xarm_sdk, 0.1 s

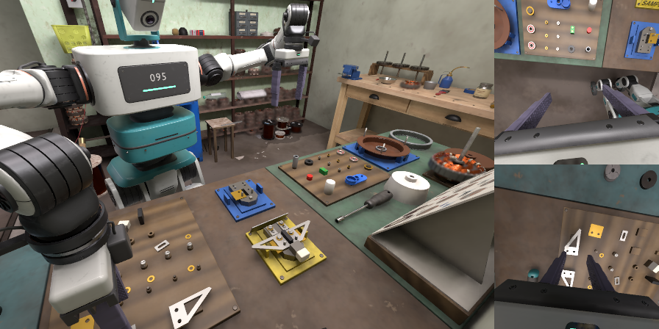R 576 -298 66, -1 1 -100, -98 21 1, 51. L 315 401 219, 0 0 -100, 0 -100 0, 128. Base. Camera 832 -282 444, -62 59 -52, 68 74 2
right.set_servo_cartesian([575.9, -297.6, 66.2, 179.5, 0.7, -102.3])
right.set_gripper_position(339)
left.set_servo_cartesian([315.4, 400.5, 218.8, 180.0, 0.0, 0.0])
left.set_gripper_position(850)
base.move(0.0, 0.0, 0.0)

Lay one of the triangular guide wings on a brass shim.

right.set_servo_cartesian([585.0, -317.5, 55.0, 179.9, -0.1, -101.9])
left.set_servo_cartesian([315.4, 400.7, 218.7, 180.0, 0.0, 0.0])
base.move(-0.1, 0.0, 0.0)
